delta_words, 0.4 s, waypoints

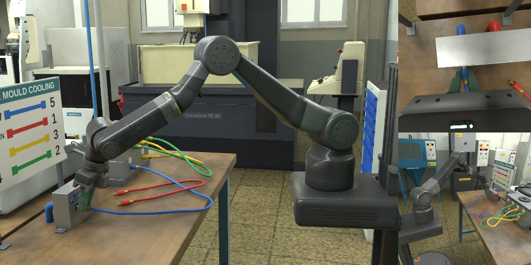R -336 465 1084, -32 94 9, 26 0 97, 16. Base. Camera 527, -1 23 97, 100 3 0

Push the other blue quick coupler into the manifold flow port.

R left 7 away 2 tipaway 0 close 16 B500500500
